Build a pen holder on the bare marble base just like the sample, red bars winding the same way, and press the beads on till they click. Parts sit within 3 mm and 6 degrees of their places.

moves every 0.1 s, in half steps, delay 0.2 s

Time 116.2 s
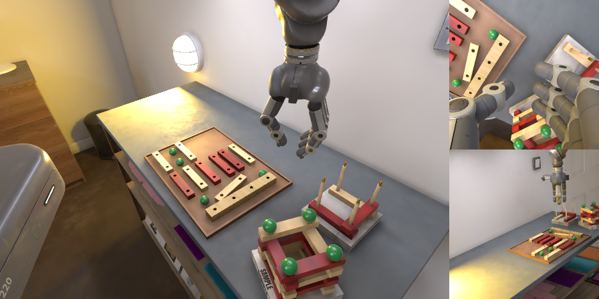C537 R532586372501600499595499470025t500475676i530523678m500523678r470523679e460457337

R414528562500468500500
R416530562500468500500
R413530560501468502500
R413532560501468502500
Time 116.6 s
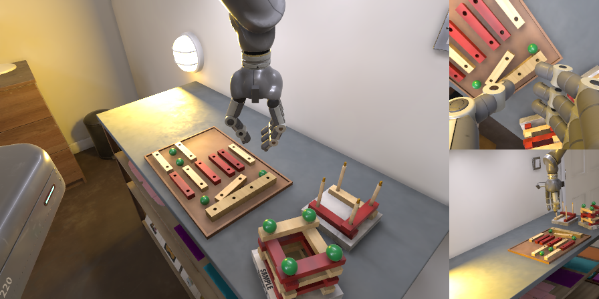C537 R512592386501600500600499495025t500475676i530523678m500523678r470523679e453457342

R415534560500466500500
R417534559500466500500
R416536562503468501500
R417536559501468502500
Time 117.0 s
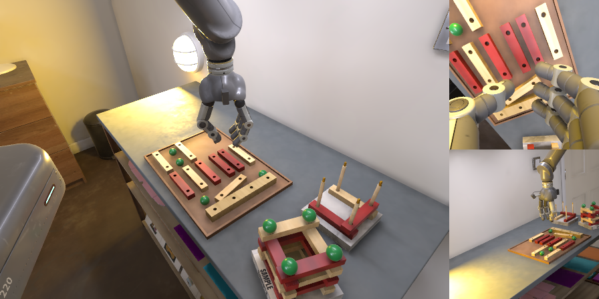C537 R493600400501600499598499520025t500475676i530523678m500523678r470523679e447460349

R417538559500468500500
R418538561502468499500
R422538555502468499500
R437530543501474502500
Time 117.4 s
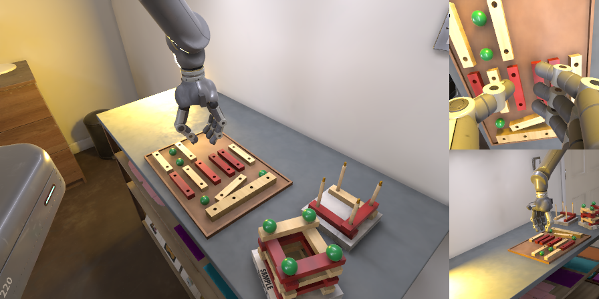C537 R475608413500600500590500544025t500475676i530523678m500523678r470523679e441467357

R456522531501484502500
R478510516502492499500
hold
hold
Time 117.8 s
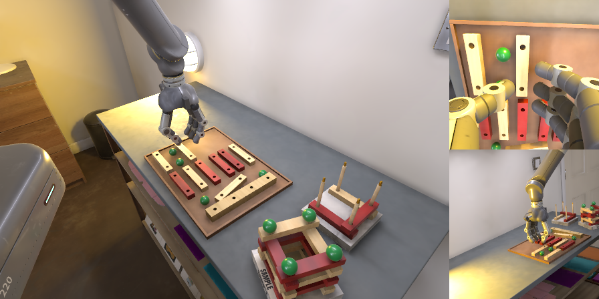C537 R462614422500600500581500558025t500475676i530523678m500523678r470523679e438471361

hold
hold
hold
R500512500
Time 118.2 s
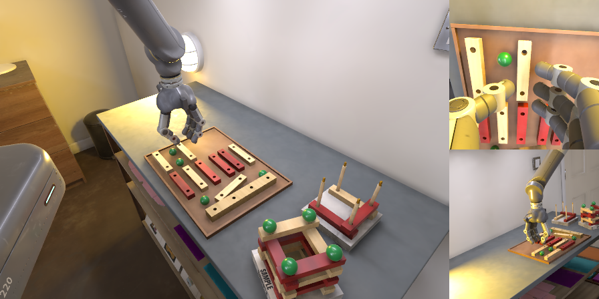C537 R462614422500600500581499559025t500475676i530523678m500523678r470523679e438471361

R500526500
R500542500
R499550498
R499544498
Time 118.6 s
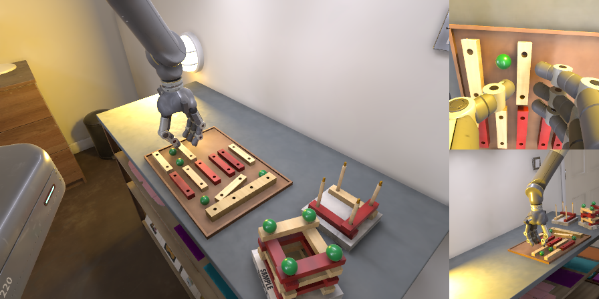C537 R462620422500600500581500559025t500475676i530523678m500523678r470523679e438475363

R500530500501500502500
R500514500
R499504498500500500500
R497500499
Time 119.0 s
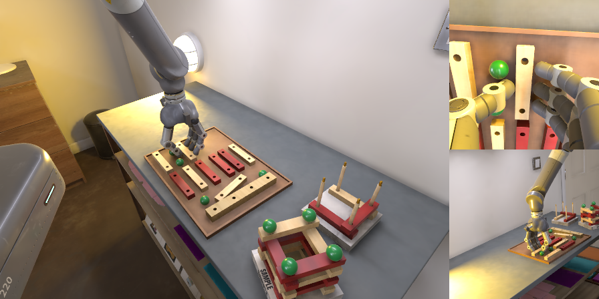C537 R462627422500600500581500559025t500475676i530523678m500523678r470523678e440480366

hold
Rt500505500i500496500m500495500r500495500
Ri500495500m500494500r500494500
Rt500506500i500495500m500494500r500494500
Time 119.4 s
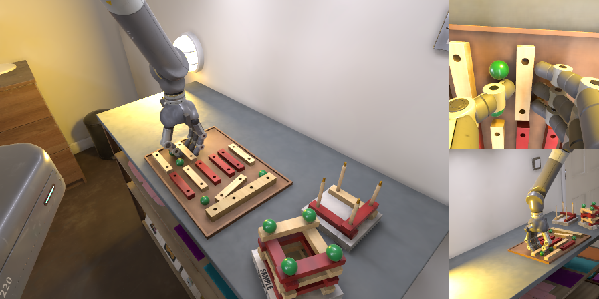C537 R462627422500600500581500559024t500475676i530522678m500522678r470522678e440480366

R500500500t500501500i500499500m500499500r500499500
Rt500506498i500498499m500497499r500497499
Rt500510496i500496498m500495498r500495498
R500498500t500513495i500494498m500493497r500493497
R500482500i500494498
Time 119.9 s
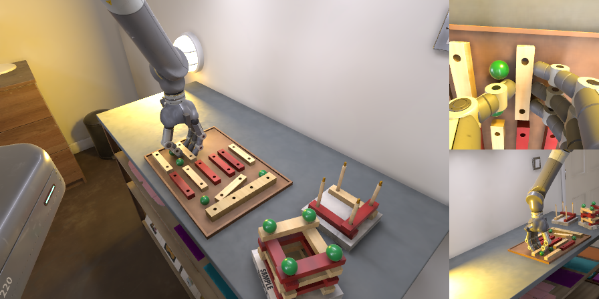C537 R462627422500600500581500559019t500477676i530519678m500519679r470519679e440480366

R502466499i500493498
R514456491500508500500m500493498
R531454480499518503500
R556452465497528503500
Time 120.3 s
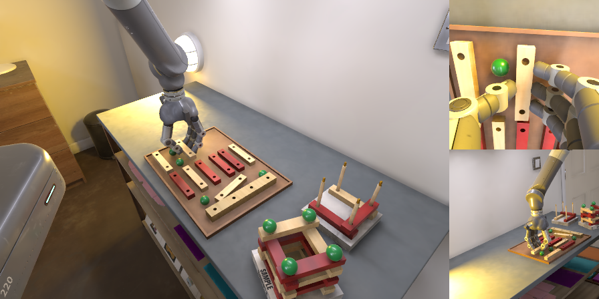C537 R462622422500600500581500558017t500478676i530519678m500519678r470519678e439475363

R576454452497534503500
R585458447498536505500
R588462443498536505500
R589466445499536504500
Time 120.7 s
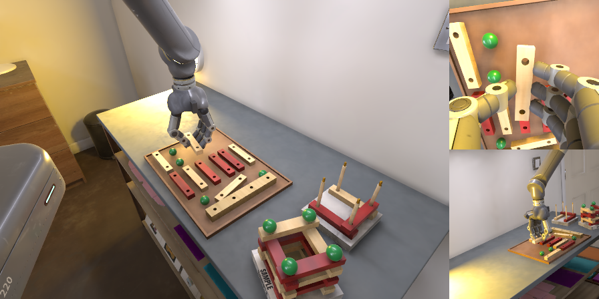C537 R476612414498600499592503539017t500478676i530519678m500519678r470519678e446468356

R588468443499536504500e535486473
R590470443498538505500
R589472445498538505500
R589474445499536504500
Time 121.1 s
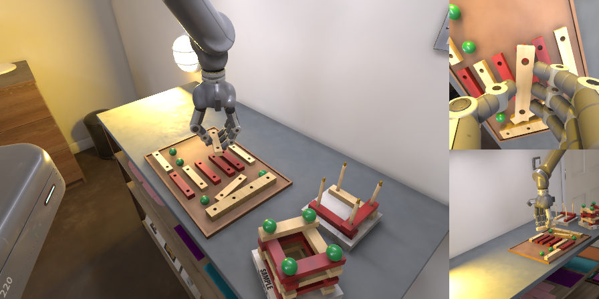C537 R495604401494600500599506511017t500478676i530519678m500519678r470519678e454464349

R590474443501536504500
R589476441501536504500
R592478442499536504500
R590480443501536504500
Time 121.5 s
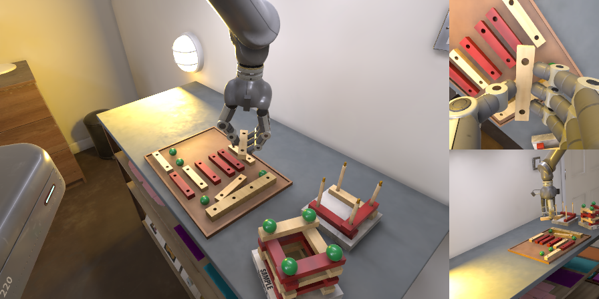C537 R515598389490600502598510483017t500478676i530519678m500519678r470519678e463464343

R590480443501536504500
R591480440501536504500
R589484441503536503500
R590488443503538503500
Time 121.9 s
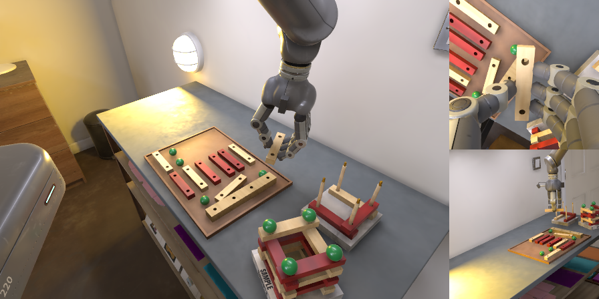C537 R535594376488599506589513456017t500478676i530519678m500519678r470519678e473466337

R590490443503538503500
R589496441503536503500
R583502445503532503500
R561512462503526501500
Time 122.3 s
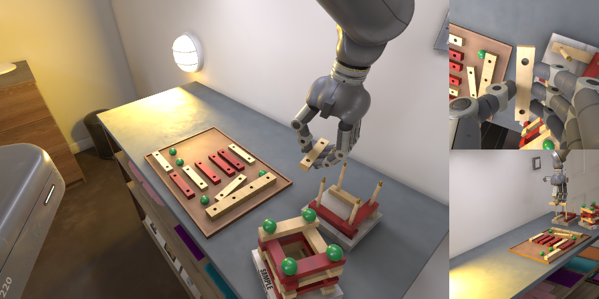C537 R555591363488599511573517433017t500478676i530519678m500519678r470519678e484472331

R536518477502518499500
R516512490
hold
R500500500
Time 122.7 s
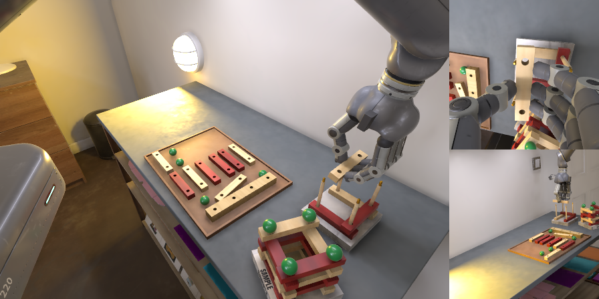C537 R567594356488598515560519422017t500478676i530519678m500519678r470519678e490478328

hold
hold
R498500501500502500500
hold
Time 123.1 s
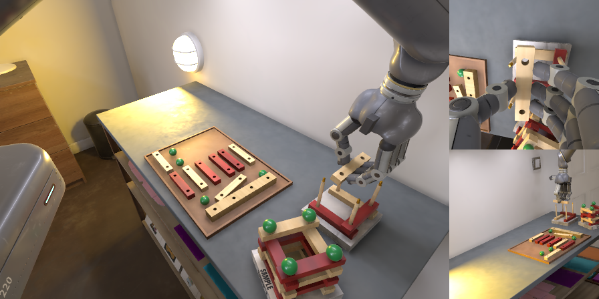C537 R567594356489598515560519422017t500478676i530519678m500519678r470519678e490478328

hold
R485500501
R472500504
R469500509
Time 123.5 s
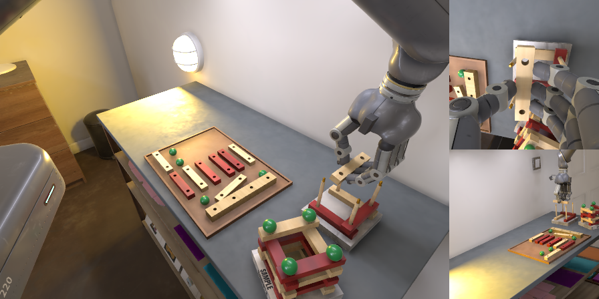C537 R566594356489598515559519422017t500478676i530519678m500519678r470519678e489477329

R476500511
R486504507
R493504505
R498506501
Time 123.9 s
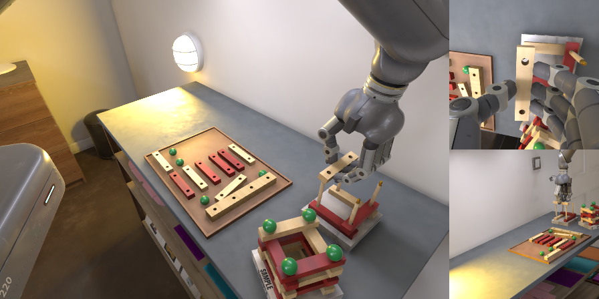C537 R561595358489598515559519422017t500478676i530519678m500519678r470519678e486474330

R500510500
R502510499501498502500
R501508497
R502508495500498500500
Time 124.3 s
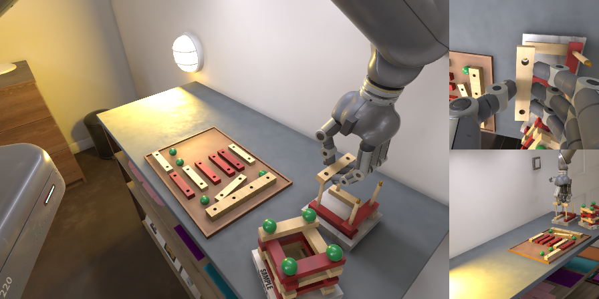C537 R560596358488598515560519422017t500478676i530519678m500519678r470519678e487475330

R504506494
R503508497
R500508500499500498500
R494508506488500491500
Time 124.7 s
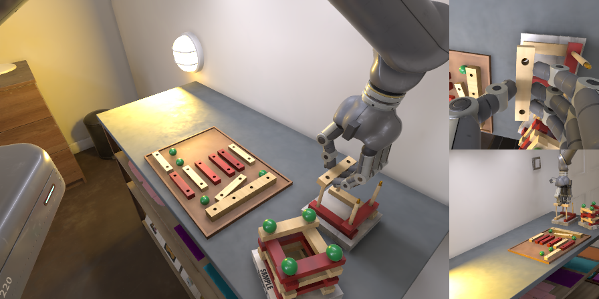C537 R561598357488598515560519423017t500478676i530519678m500519678r470519678e488476330

R491506512479500484500
R491502512485500486500
hold
hold
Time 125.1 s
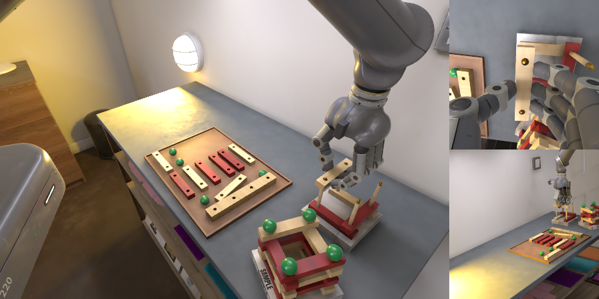C537 R560600359496600505561507421017t500478676i530519678m500519678r470519678e483475336

hold
hold
hold
hold
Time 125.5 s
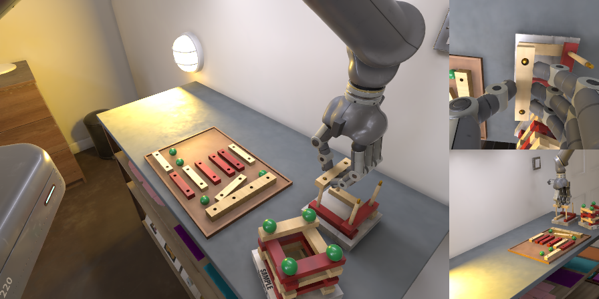C537 R560599359497600505561506421017t500478676i530519678m500519678r470519678e482475336

R500508500492500494500
R499518503486500490500
R496530506489500493500
R498542501
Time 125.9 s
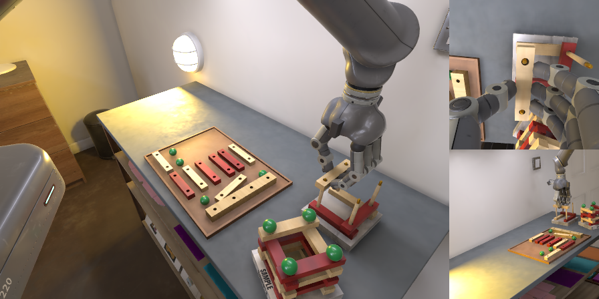C537 R560601359500600500562500421017t500478676i530519678m500519678r470519678e480477340

R501556497
R501564497502500499500
R500556500
R498538501
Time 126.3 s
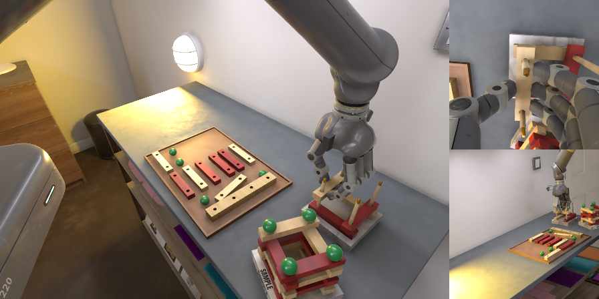C537 R560613359501600498561498421017t500478676i530519678m500519678r470519678e483483342

R500518500
hold
hold
hold
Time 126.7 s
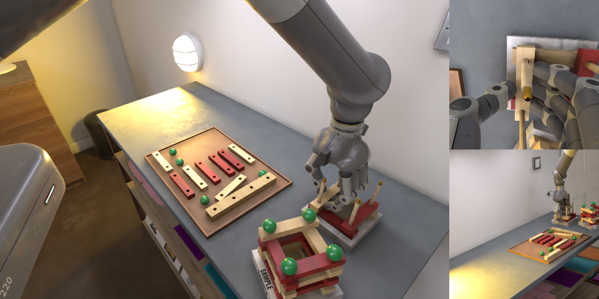C537 R560618359501600499561498421017t500478676i530519678m500519678r470519678e484486343

Rt500506498i500497499m500496499r500497499
Rt500501500i500499500m500499500r500499500
Rt500498500i500502500m500501500r500501500
Rt500497500i500503500m500503500r500503500
Ri500503500m500503500r500503500
Rt500498500
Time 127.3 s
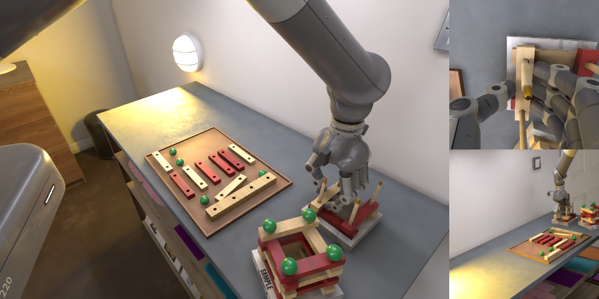C537 R560618359501600499561498421020t500476676i530520678m500520679r470520678e484486343

Rt500499500m500502500r500502500
hold
R500490500
R500474500
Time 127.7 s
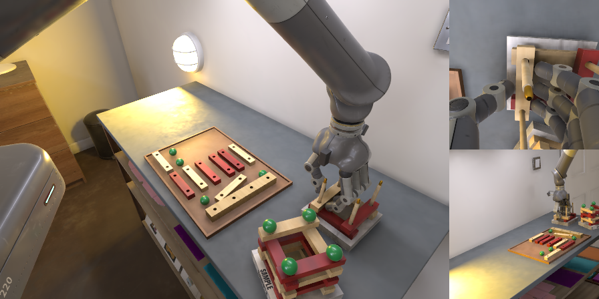C537 R560618359501600499561498421025t500474676i530522678m500523679r470523678e484486343

R500450500e483474500
R497424499
R496408501501494502500
R498406501501484502500
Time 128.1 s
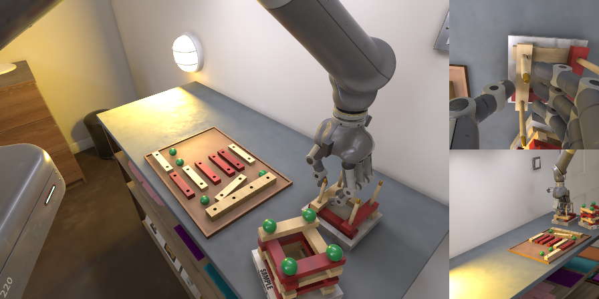C537 R560608359502600499561498421026t500474676i530523678m500523679r470523678e481480342

R494414508499476503500
R485428518499470503500
R474446528498468501500
R466462537498468501500
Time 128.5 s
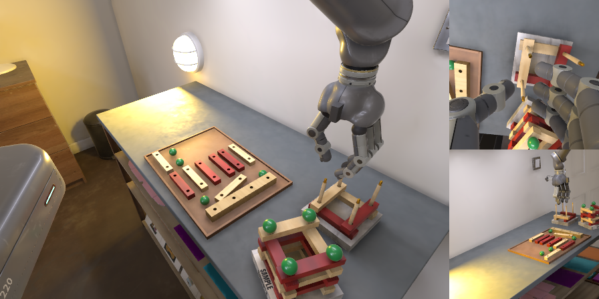C537 R558589361501600500574499433026t500474676i530523678m500523679r470523678e475469338

R456478549501466502500
R445496562501460502500
R439512568500456500500
R435526574500452500500
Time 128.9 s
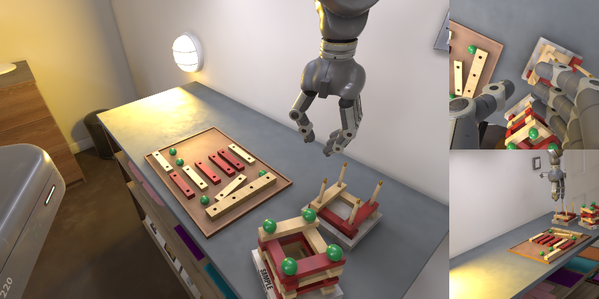C537 R549584371501600500589499455026t500474676i530523678m500523679r470523678e469464338

R435534574500452500500
R436540571499452503500
R437546569501450502500
R439550568500450500500
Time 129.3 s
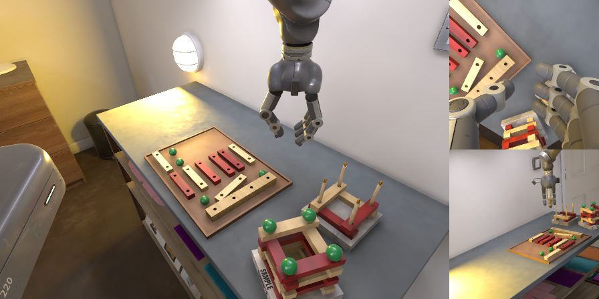C537 R534591387501600499600499490026t500474676i530523678m500523679r470523678e465466343

R439552568500452500500
R441554567501452502500
R442556565503452501500
R444556562502452499500
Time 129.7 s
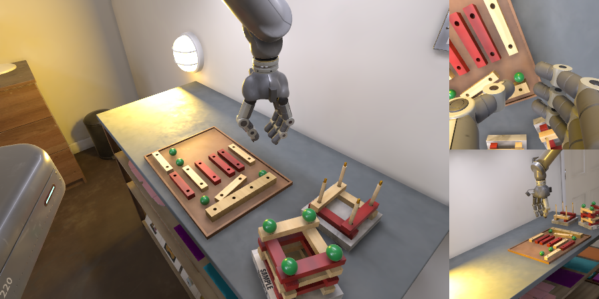C537 R521602403500600499596500528026t500474676i530523678m500523679r470523678e464472350

R451548553500458500500
R463538540500470500500
R480524522502482499500
R490508508
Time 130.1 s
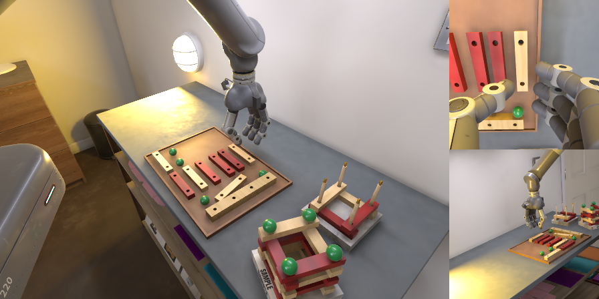C537 R510613414500600499583501556026t500474676i530523678m500523679r470523678e463480356

hold
hold
hold
R502518499t500502499i500499499m500498499r500499499
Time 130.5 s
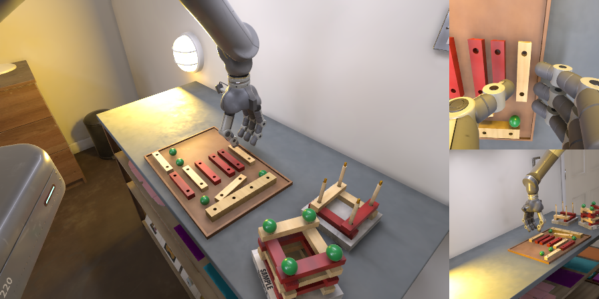C537 R509614416500600500581500559026t500474676i530523678m500523679r470523678e463481357

R502538499t500502500i500499500r500498500
R502546499
R500540500t500501500r500499500
R497528497
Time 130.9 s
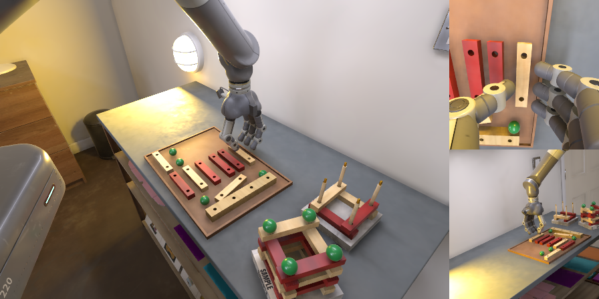C537 R509621416500600500581500559023t500476676i530522678m500522678r470522678e464485358

R497514497
R499510498
R499512498
hold
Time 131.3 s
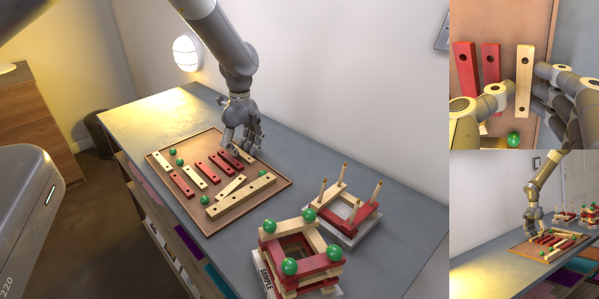C537 R509626415500600500581500559022t500476676i530522678m500522678r470521678e465488359

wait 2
Rt500504500i500495500m500496500r500496500
R500500500t500505500r500495500
Rt500501500i500494500m500496500r500495500
Rt500503499i500498499m500500499r500499500
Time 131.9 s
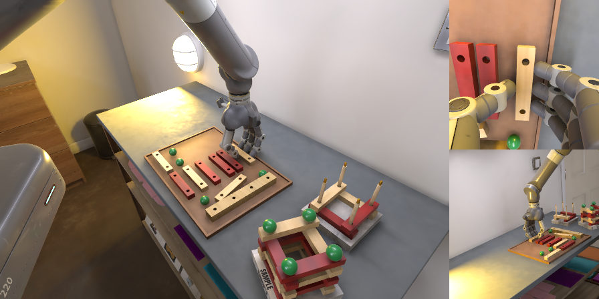C537 R509627415500600500581500559020t500477676i530520679m500520678r470520678e465488359

Rt500508497i500497498m500498499r500498499
Rt500513495i500495497m500496498r500496498
R500498500r500495498
R500484500t500512496i500493498m500494499r500494498
R501466497501500502500e490478495
